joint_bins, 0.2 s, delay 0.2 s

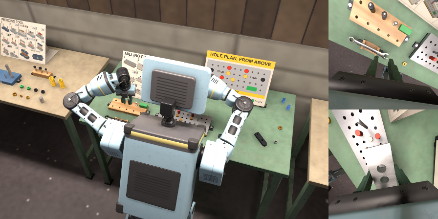R joints 130 17 -82 93 99 -100 -7, 493 -33 139, 1 0 -100, 99 -10 1, 56. L joints 139 74 -82 126 -71 106 -110, 379 338 167, 0 0 -100, 24 -97 0, 29. Torso joints 346. Base. Camera -763 -315 1468, 64 24 -73, 31 -95 -4

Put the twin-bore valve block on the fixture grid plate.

121 124 125 130 123 133 128 106 128 128 128 128 128 128 128 66 128 128 128 128
